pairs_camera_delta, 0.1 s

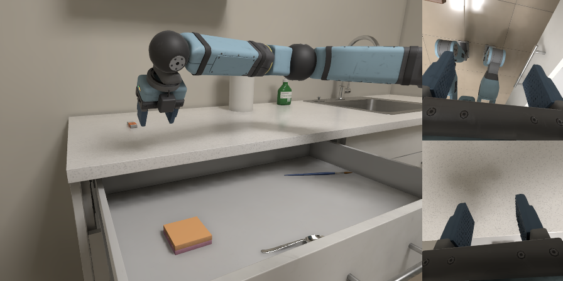R -130 -58 634, -29 64 71, 87 -13 47, 58. L 237 72 171, 0 96 27, -45 -24 86, 94. Camera 340, 0 -96 -27

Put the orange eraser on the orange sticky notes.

R: position x=-24 y=-12 z=+43 rotation rx=+3.1 ry=-1.4 rz=+1.4 | L: position x=+0 y=+0 z=+0
